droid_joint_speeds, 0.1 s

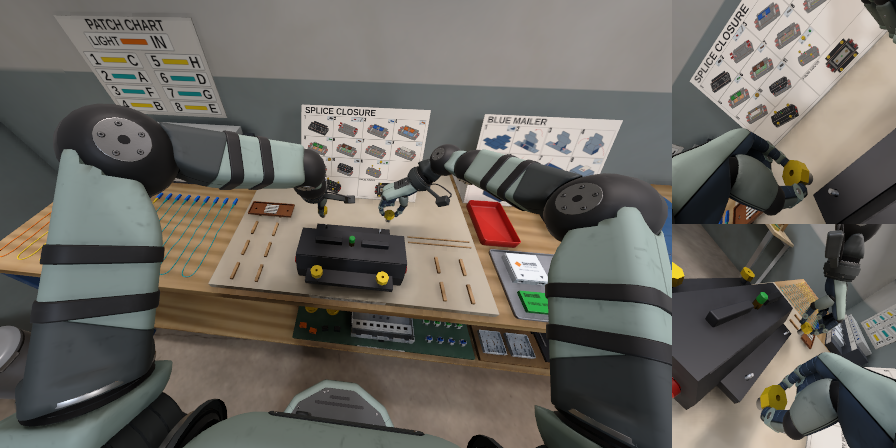R joints 118 15 25 63 -14 -57 -76, 595 -101 118, -1 0 -100, 3 100 0, 13, tips 13 22 104, 13 57 105, 5 38 53, -8 36 47. L joints 130 10 44 95 49 1 -1, 584 96 126, 0 0 -100, -99 -13 0, 12, tips 13 -22 104, 13 -57 105, 5 -37 53, -9 -36 47. Torso joints 676. Base. Head 6 49. Camera 133 7 587, 65 7 -75, 10 -99 0

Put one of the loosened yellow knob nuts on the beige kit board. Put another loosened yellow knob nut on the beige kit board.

[0.03, 0.14, 0.05, 0.60, 0.52, 1.17, 0.47, 1.00, 0.000, 0.000, 0.000, 0.000, 0.000, 0.000, 0.000, 0.000, 0.000, 0.000, 0.000, 0.000, -0.08, 0.41, -0.24, -0.10, -0.94, -0.19, -1.48, 1.00, 0.000, 0.000, 0.000, 0.000, 0.000, 0.000, 0.000, 0.000, 0.000, 0.000, 0.000, 0.000, -0.009, 0.000, 0.000, 0.00, 0.00, 0.00]
